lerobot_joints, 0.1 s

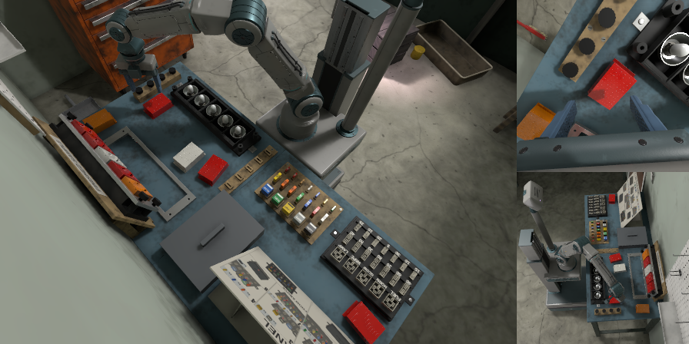R joints 28 29 -26 82 16 74 -101, 448 -384 100, 3 5 -100, -70 72 1, 78. Torso joints 368. Base. Camera 713 377 873, -36 -30 -88, -71 70 5
{"j1.pos": 28.1, "j2.pos": 28.7, "j3.pos": -26.4, "j4.pos": 82.0, "j5.pos": 16.2, "j6.pos": 73.5, "j7.pos": -100.6, "grip.pos": 71, "t1.pos": 367.5, "forward.pos": 0.0, "left.pos": 0.0, "turn_left.pos": 0.0}

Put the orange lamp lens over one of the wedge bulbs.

{"j1.pos": 28.1, "j2.pos": 38.0, "j3.pos": -28.2, "j4.pos": 67.7, "j5.pos": 22.7, "j6.pos": 77.4, "j7.pos": -79.1, "grip.pos": 71, "t1.pos": 367.5, "forward.pos": 0.0, "left.pos": 0.0, "turn_left.pos": 0.0}
